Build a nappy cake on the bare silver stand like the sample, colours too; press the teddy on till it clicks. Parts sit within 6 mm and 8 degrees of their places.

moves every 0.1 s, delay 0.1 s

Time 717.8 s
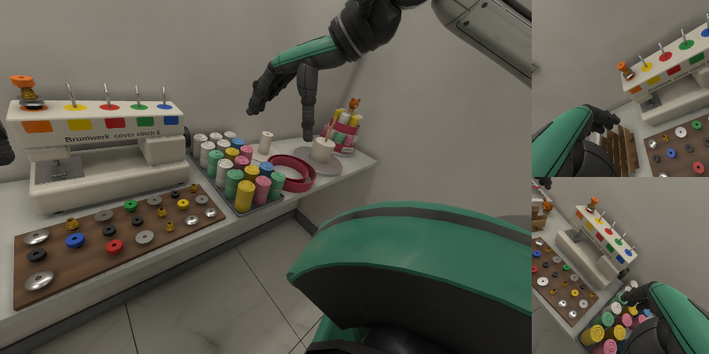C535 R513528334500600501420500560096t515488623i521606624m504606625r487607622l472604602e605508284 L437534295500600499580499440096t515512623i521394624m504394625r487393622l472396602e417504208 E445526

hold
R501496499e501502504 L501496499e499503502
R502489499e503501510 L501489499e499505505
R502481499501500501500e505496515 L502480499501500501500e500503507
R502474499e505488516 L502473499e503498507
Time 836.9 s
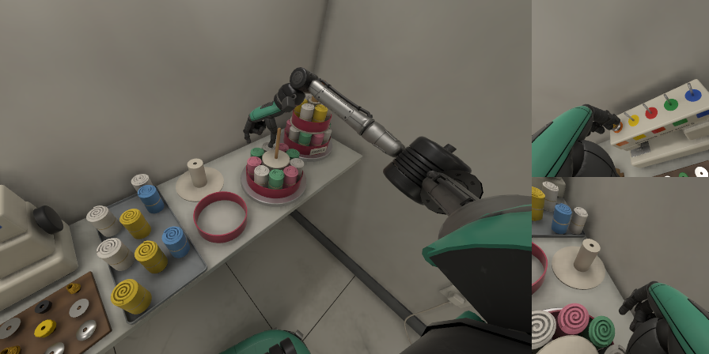C546 R498597380499600494404501527037t515511624i515583625m507543574r490540566l479539559e574559313 L376544253500600500581500442096t515512623i521394624m504394625r487393622l472396602e389535163 E476539

R445501478502494500500
R444501478502494500500
R444501478502495500500
R445501479502495500500
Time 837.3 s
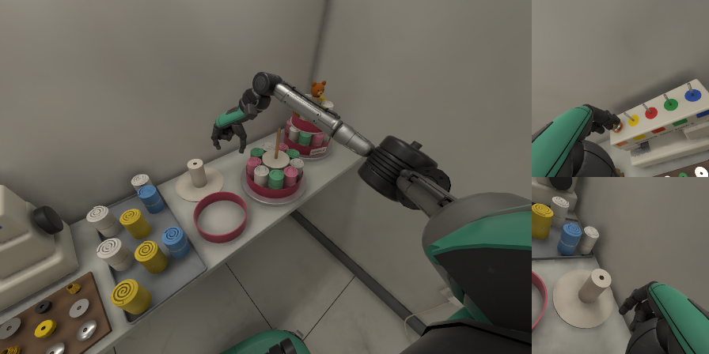C546 R475598371500600497402501519037t515511624i515583625m507543574r490540566l479539559e563560315 L375544253500600500581500442096t515512623i521394624m504394625r487393622l472396602e389535163 E476539

R448500480502495500500
R457500484502495500500
R469500488502497501500
R484500494501498501500
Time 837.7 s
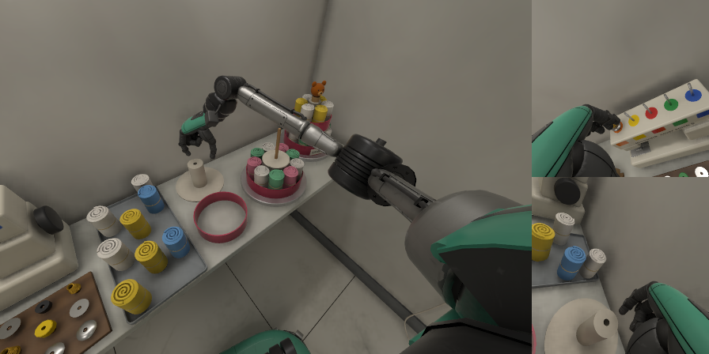C546 R456598364501600499401501512037t515511624i515583625m507543574r490540566l479539559e549560316 L376544253500600500581500442096t515512623i521394624m504394625r487393622l472396602e390535163 E476539

hold
R500500500500500500500
hold
hold
R499508501t501502500e500500500
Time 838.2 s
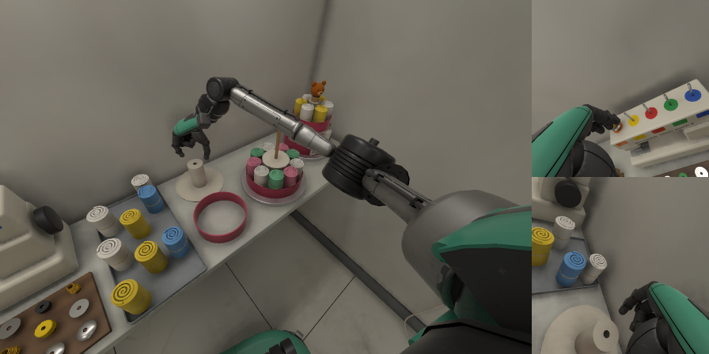C546 R453598363500600500401500511037t515511624i515583625m507543574r490540566l479539559e545560315 L375544253500600500581500442096t515512623i521394624m504394625r487393622l472396602e389535163 E476539

R497517502t500502500i499498500
R498521501i500498500
R499518500t500503500i500497500
R500512501t500505500i500495500
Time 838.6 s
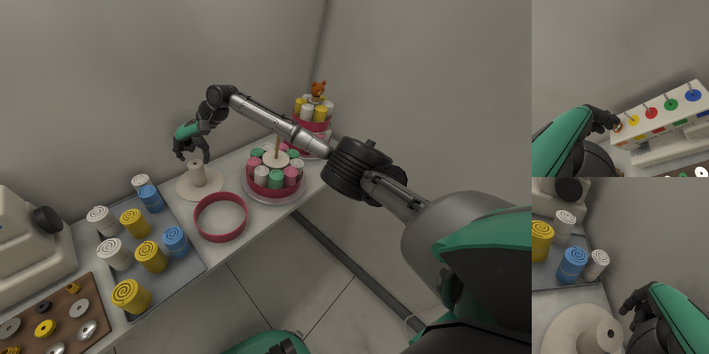C546 R452604363500600500401500511035t515512624i515582625m507543574r490540566l479539559e544561315 L375544253500600500581500442096t515512623i521394624m504394625r487393622l472396602e389535163 E476539

R500507500i500495500
Rt500504500i500495500
Rt500503500i500495500
Rt500504500
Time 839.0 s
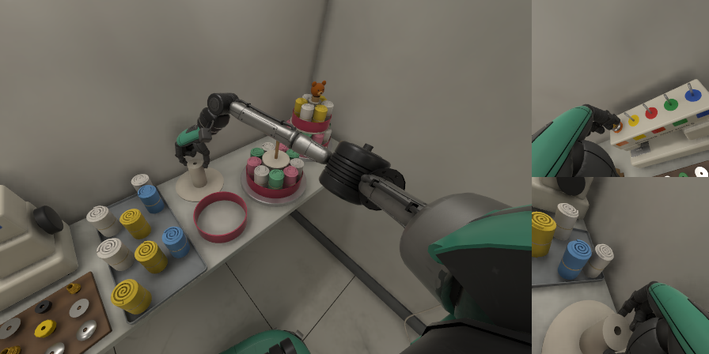C546 R452607363500600500401500511028t515517624i515576625m507543574r490540566l479539559e544563314 L375544253500600500581500442096t515512623i521394624m504394625r487393622l472396602e389535163 E476539

Rt500499500i500499500
R500497500t500504500i500495499m500500499r500500499
R500485500t500508499i501491498m500500497r500500497l500500497
R502471500i501492499
R509457500t500509499i501492499m500500497r500500497l501500497
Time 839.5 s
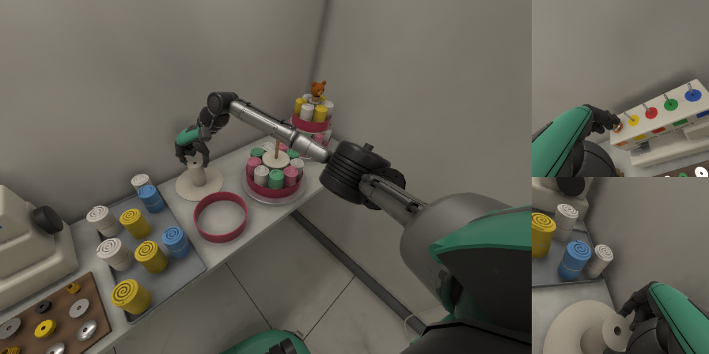C546 R452606363500600500401500511026t515518624i515574625m507544573r490540565l479539559e544562315 L375544253500600500581500442096t515512623i521394624m504394625r487393622l472396602e389535163 E476539

R518450501t501509499m500500497r500500497l501501498
R529450502m500500497l501501498
R538454503m500500497r500500497l500500498e530483506
R543457503m500500497r499500497l500500498
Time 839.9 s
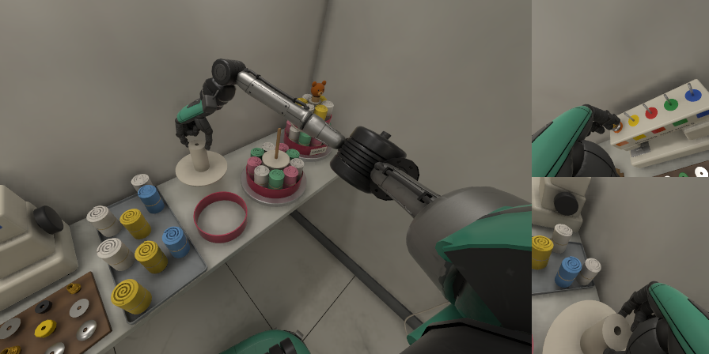C546 R459587364500600500401500511025t515518624i515574625m507544569r491540561l479540555e550556317 L376544253500600500581500442096t515512623i521394624m504394625r487393622l472396602e390535163 E476539

R543456504
R542456504500499500500m500500497r500501497l500501498
R542456503
R542457503
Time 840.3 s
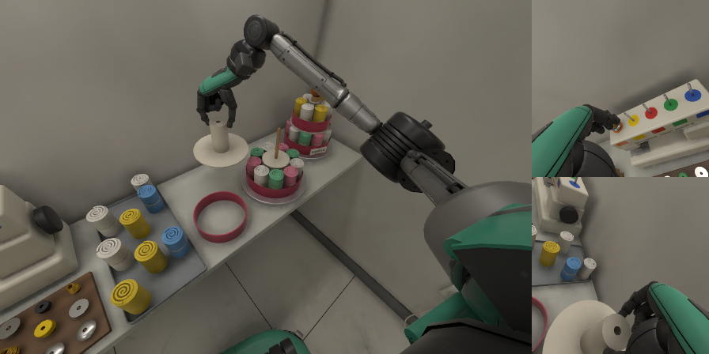C546 R476569365500600500401500511025t515518624i515574625m507544566r490540558l479540553e562550318 L375544253500600500581500442096t515512623i521394624m504394625r487393622l472396602e389535163 E476539

R542457504m500501498r499501499l500501499
R544459504
R546463504
R549477505r500501499
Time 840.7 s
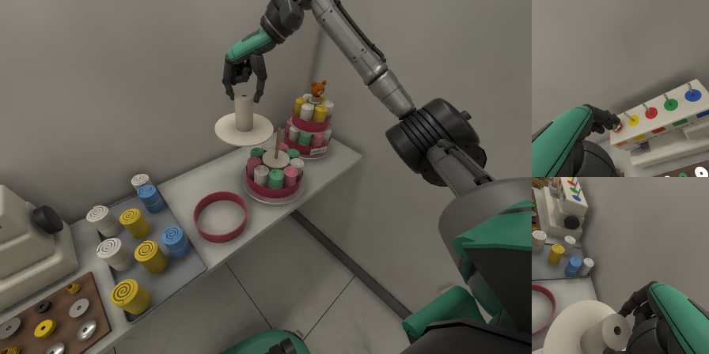C546 R493552367499600500401499511026t515518624i515574625m507544564r490542557l478542551e571544317 L376544253500600500581500442096t515512623i521394624m504394625r487393622l472396602e389535163 E476539

R550495505e529496490
R540510504
R526516502
R512512501
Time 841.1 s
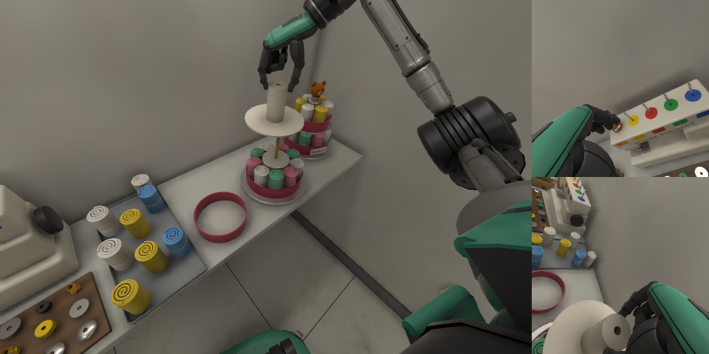C546 R512548369499600500401499511026t515518624i515574625m507545563r490542556l478542551e582542314 L375544253500600500581500442096t515512623i521394624m504394625r487393622l472396602e389535163 E476539

hold
R500500500500500499500
hold
R500500500
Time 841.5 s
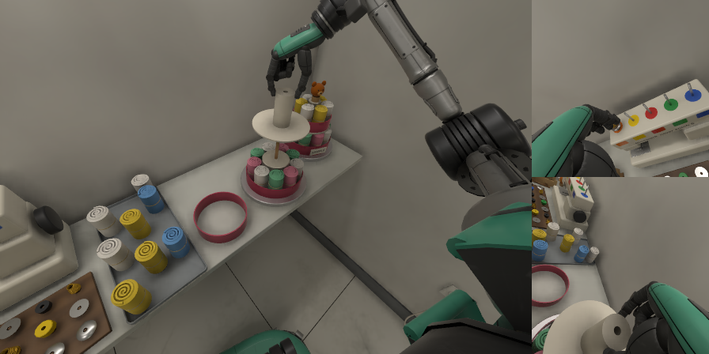C546 R515551369500600500401500511026t515518624i515574625m507545563r490542556l478542551e584543313 L375544253500600500581500442096t515512623i521394624m504394625r487393622l472396602e390535163 E476539

R498503502499500500500
R497507503497500499500
R497509503
R498509502
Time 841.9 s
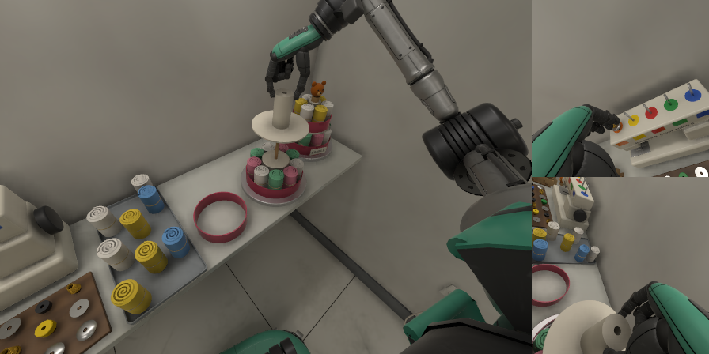C546 R514553370501600498401501511026t515518624i515574625m507545563r490542556l478542551e583543313 L375544253500600500581500442096t515512623i521394624m504394625r487393622l472396602e389535163 E476539

R500510500
R501509499
R500505500
hold
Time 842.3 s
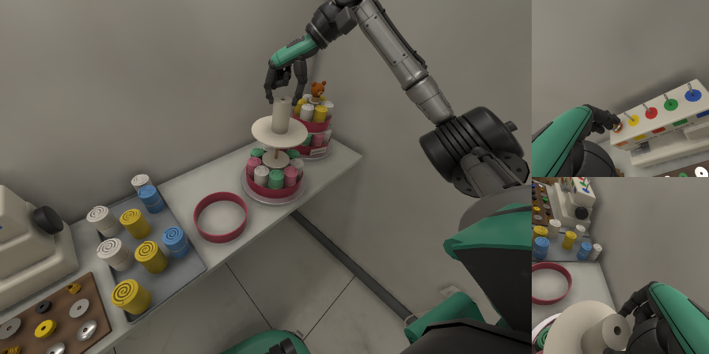C546 R514557370501600497401502511026t515518624i515574625m507545563r490542556l478542551e583545313 L375544253500600500581500442096t515512623i521394624m504394625r487393622l472396602e389535163 E476539

hold
hold
R501511500
R501524500
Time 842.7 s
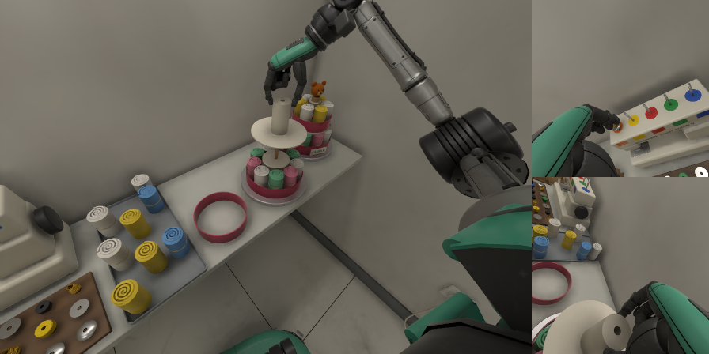C546 R514557370501600497401502511026t515518624i515574625m507545563r490542556l478542551e583545313 L375544253500600500581500442096t515512623i521394624m504394625r487393622l472396602e390535163 E476539

R500534500
R500535500
R500535500
R500532500
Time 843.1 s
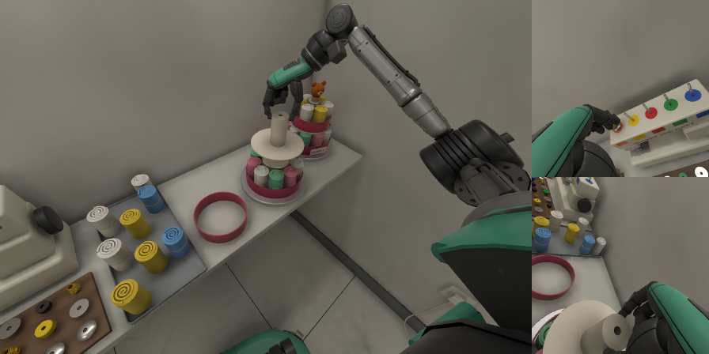C546 R514569370501600497401502511026t515518624i515574625m507545563r490542556l478542551e586550311 L375544253500600500581500442096t515512623i521394624m504394625r487393622l472396602e389535163 E476539

R500525500
R500517500
R500508500
hold
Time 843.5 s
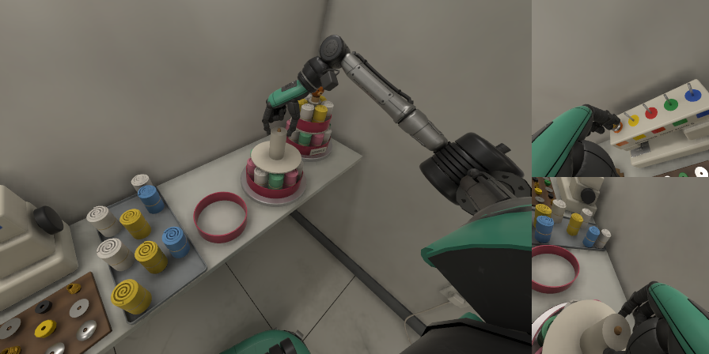C546 R514580370501600497401502511026t515518624i515574625m507545563r490542556l478542551e587554309 L375544253500600500581500442096t515512623i521394624m504394625r487393622l472396602e389535163 E476539

R500500500
hold
Rt500507499i501494499
R500501500t500502500i500498500
Rt500499500i500501500
R500501500i500501500
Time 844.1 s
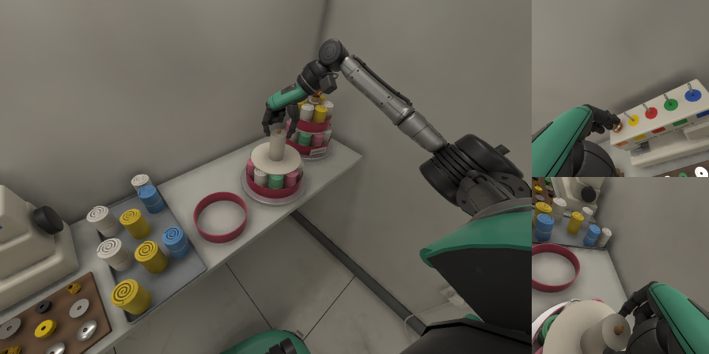C546 R514581370501600497401502511026t515518624i515574625m507545563r490542556l478542551e587554309 L375544253500600500581500442096t515512623i521394624m504394625r487393622l472396602e389535163 E476539

Rt500498500i500502500
R500498500t500498500i500502500
R500495500t500495500i500505500m500500502r500499501l500499501
R500487499t500496500i500505500m500499506r500497503l500500503e501493502
R500480499m500498507r500498506l500499503
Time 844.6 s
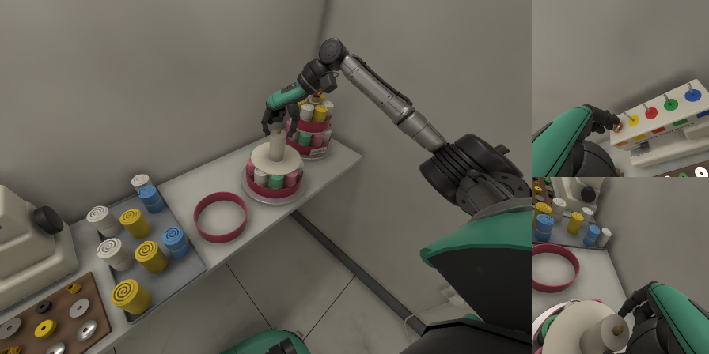C546 R514580370501600497401502511032t515514624i515578625m507545564r490542557l478541552e587554309 L375544253500600500581500442096t515512623i521394624m504394625r487393622l472396602e389535163 E476539

R501478500m500499507l501497504
R500481500m499500505l501498505
R500489500r500500502l500500503
Rm500501502r500500502l500501503
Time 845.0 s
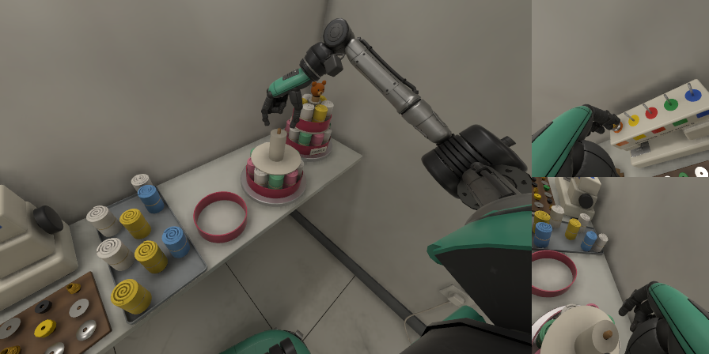C546 R514572370501600497401501511035t515512624i515581625m506543572r490540562l479539557e587551310 L375544253500600500581500442096t515512623i521394624m504394625r487393622l472396602e389535163 E476539

Rr500500502l500500502
Rm500500501r500500502
Rr500500502
Rt500498501i501504501m500500505
Rt500490501i503512501m499504522
Rt500482500i505520500m499527543
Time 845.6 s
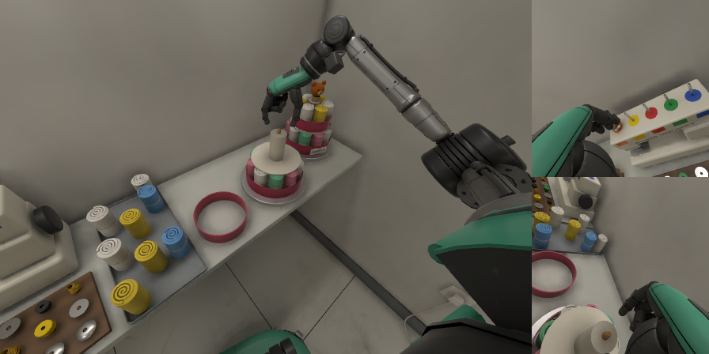C546 R514572370501600497401502511036t515511625i515582626m506543575r490540565l478539559e586550310 L376544253500600500581500442096t515512623i521394624m504394625r487393622l472396602e389535163 E476539

Rt500480498i506520498m500552545
Rt500485497i506513497m501556528
Rt500492498m501537508
Rm501518500
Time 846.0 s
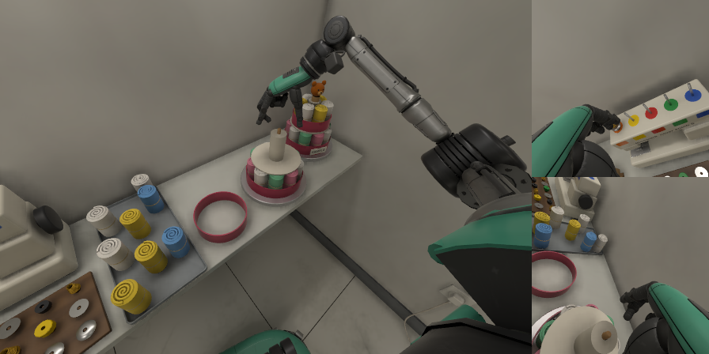C546 R514572370501600497401502511090t515491624i522604625m506588625r490540566l478539559e586550310 L376544253500600500581500442096t515512623i521394624m504394625r487393622l472396602e389535163 E476539

Ri501503499
hold
hold
R496509490500500501500t500507502i500498501m500497500
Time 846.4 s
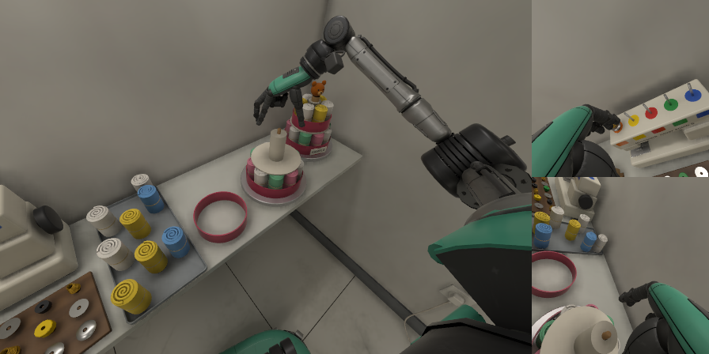C546 R514572370501600497401502511096t515487623i523603625m506606625r490540566l478539559e586550310 L376544253500600500581500442096t515512623i521394624m504394625r487393622l472396602e389535163 E476539

R491519479500499503500t500513502i500492501m500492500
R486529469501498504500t500516501i500489500m500488500
R483534463501497504500i500490500m500488500
R482538460501497505500t500509499i500491499m500488500
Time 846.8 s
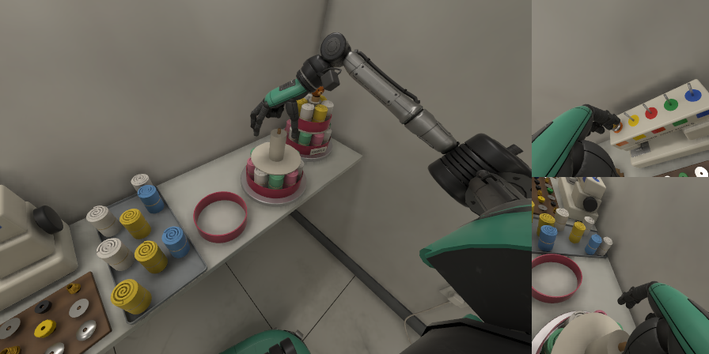C546 R511578363498600498400498509083t515499625i523596626m506599625r490540566l478539559e591553306 L376544253500600500581500442096t515512623i521394624m504394625r487393622l472396602e389535163 E476539

R482539459500497505500t500510500i500489500m500488500
R482539460500497505500t500508500i500489500m500488500
R481539460501497505500t500506500i500490500m500490500
R482538461501497505500t500504500i500495500m500495500e509507488
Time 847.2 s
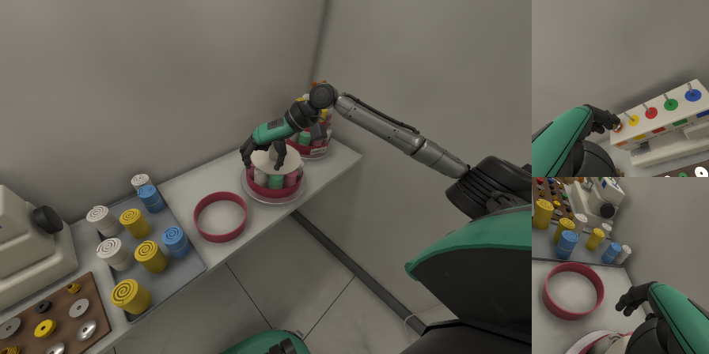C546 R503594347492600499400492505057t515511624i523583626m506584625r490540566l478539559e598558299 L375544253500600500581500442096t515512623i521394624m504394625r487393622l472396602e389535163 E476539

R482536461500497505500t500503500i500497500m500497500e507507490
R486529469500498504500t500499500m500499500
R490521478500499503500t500503500i500497500m500497500
R495511488t500501500i500499500m500499500
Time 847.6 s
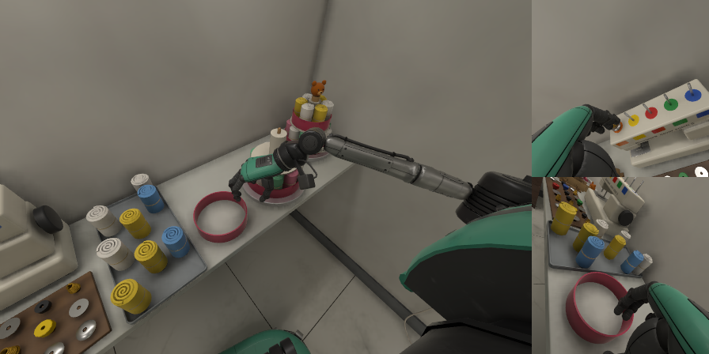C546 R496608332485599500401485501048t515515624i523577626m506578625r490540566l478539559e601561295 L376544253500600500581500442096t515512623i521394624m504394625r487393622l472396602e389535163 E476539

Rt500504500i500498500m500498500
Rt500501500i500501500m500501500
hold
R500500501t500502500i500497500m500497500
R500502501t500508500i500490500m500491500
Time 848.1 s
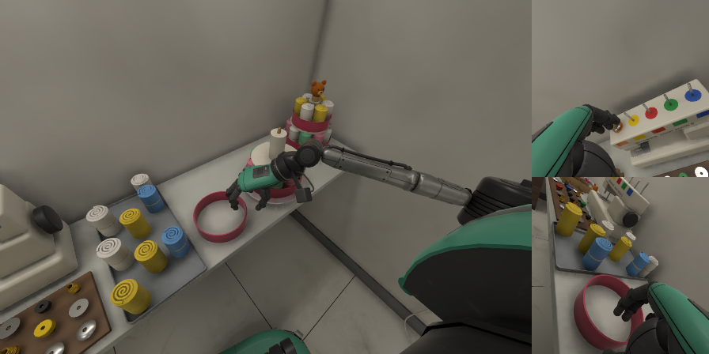C546 R494611329484599500401484501045t515517624i523576626m506577625r490540566l478539559e601562294 L376544253500600500581500442096t515512623i521394624m504394625r487393622l472396602e389535163 E476539

R500504500t500512500i500487500m500488500
R500504500t500512500i500488500m500488500
R500504500t500510500i500494500m500494500
R500504500t500504500i500496500m500495500
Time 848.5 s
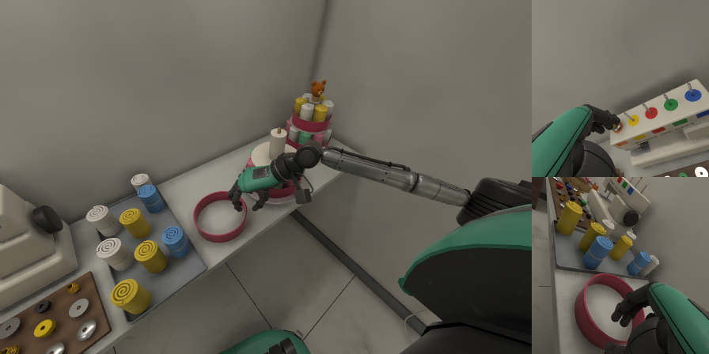C546 R494612329484599500401484501023t515527624i523564626m506565626r490540566l478539559e601563294 L376544253500600500581500442096t515512623i521394624m504394625r487393622l472396602e389535163 E476539

R500504500t500503500
R500504500t500503499i500496499m500496499
R500504500t500502500i500499500m500499500
R500504500
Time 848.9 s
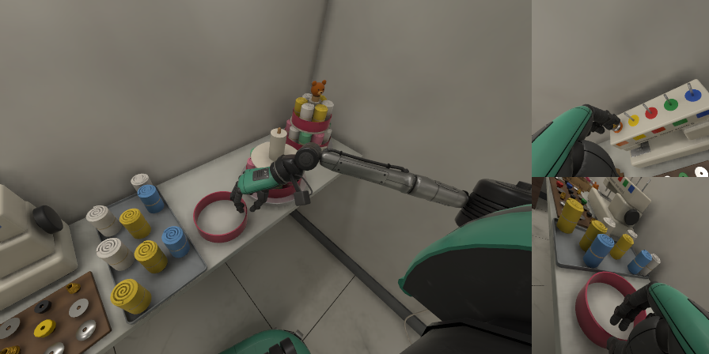C546 R494614329484599500401484501013t515532624i523560626m506560625r490540566l478539559e601563294 L376544253500600500581500442096t515512623i521394624m504394625r487393622l472396602e389535163 E476539

R500504500m500501500
R500506500i500501500
R500509500
R499512500
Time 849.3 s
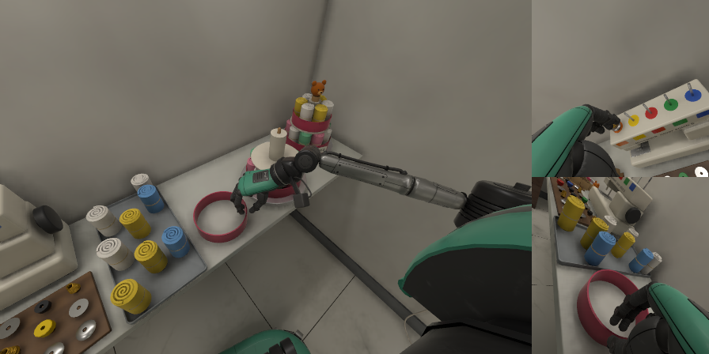C546 R494616329484599500401484501011t515533625i523560626m506560625r490540566l478539559e600564294 L376544253500600500581500442096t515512623i521394624m504394625r487393622l472396602e389535163 E476539

R499513500
R500509500
hold
hold
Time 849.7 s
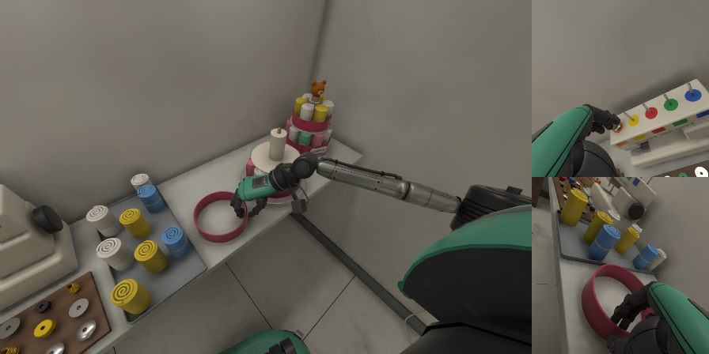C546 R494621329484599500401484501012t515533625i524560626m506561625r490540566l478539559e599566293 L376544253500600500581500442096t515512623i521394624m504394625r487393622l472396602e389535163 E476539

Rt500503500i500496500m500498500
Rt500505500i500494500m500495500
Rt500505500i500494500
Rt500505500i500493500m500495500
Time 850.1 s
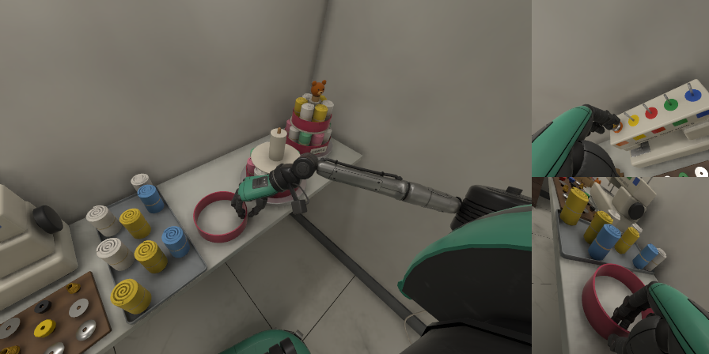C546 R494621329484599500401484501005t515537625i524556626m506558625r490540566l478539559e599566293 L376544253500600500581500442096t515512623i521394624m504394625r487393622l472396602e389535163 E476539

Rt500505500m500495500
Rt500503500i500497499m500495500
Rt500506498i499495498m500498499
Rt501514494i498492497m499496497r500501498l501500498
